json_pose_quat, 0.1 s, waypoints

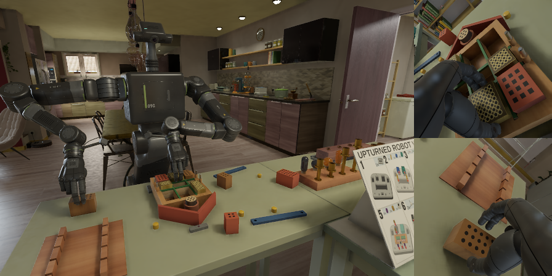R 307 -380 63, 0 0 -100, 99 -14 0, 54, tips 15 12 124, 24 82 125, 6 82 125, -10 40 66, -21 39 59. L 318 -28 64, 0 1 -100, -100 10 0, 59, tips 15 -6 125, 24 -80 125, 6 -79 125, -10 -42 56, -22 -42 51. Base. Camera 1147 -336 462, -84 47 -26, 49 87 -1
{"right": {"position": [0.307, -0.380, 0.063], "rotation": [0.001, 0.755, 0.656, 0.000], "gripper": 0.054, "thumb": [0.015, 0.012, 0.124], "index": [0.024, 0.082, 0.125], "middle": [0.006, 0.082, 0.125], "ring": [-0.010, 0.040, 0.066], "little": [-0.021, 0.039, 0.059]}, "left": {"position": [0.318, -0.028, 0.064], "rotation": [0.003, -0.671, 0.741, 0.004], "gripper": 0.059, "thumb": [0.015, -0.006, 0.125], "index": [0.024, -0.080, 0.125], "middle": [0.006, -0.079, 0.125], "ring": [-0.010, -0.042, 0.056], "little": [-0.022, -0.042, 0.051]}, "base": [0.000, 0.000, 0.000]}

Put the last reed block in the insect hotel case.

{"right": {"position": [0.306, -0.380, 0.054], "rotation": [0.001, 0.755, 0.656, 0.001], "gripper": 0.043, "thumb": [0.015, 0.018, 0.124], "index": [0.024, 0.075, 0.125], "middle": [0.006, 0.075, 0.125], "ring": [-0.010, 0.040, 0.065], "little": [-0.021, 0.040, 0.060]}, "left": {"position": [0.318, -0.028, 0.061], "rotation": [0.002, -0.671, 0.741, 0.003], "gripper": 0.069, "thumb": [0.015, 0.000, 0.124], "index": [0.024, -0.087, 0.125], "middle": [0.006, -0.087, 0.126], "ring": [-0.010, -0.042, 0.057], "little": [-0.021, -0.041, 0.051]}}
